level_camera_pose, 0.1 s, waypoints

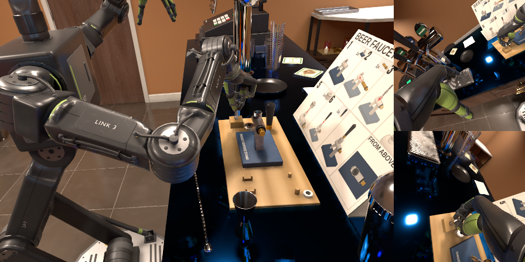R 90 379 744, -1 100 0, 64 0 77, 0, tips 14 39 124, 24 55 126, 6 49 124, -10 42 57, -22 41 52. L -152 156 1000, 0 100 0, -99 0 -14, 96, tips 15 12 123, 21 -106 124, 4 -106 125, -13 -107 122, -28 -104 102. Base. Camera 1406, -4 53 85, 100 8 0
R523595436499600500564500577000t500500500i500500500m500500500r500500500l500500500 L462539500500600500401500486096t500500500i500500500m500500500r500500500l500500500 B500500500

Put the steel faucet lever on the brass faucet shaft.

R523595436499600500565501576000t502506498i499494498r500501499
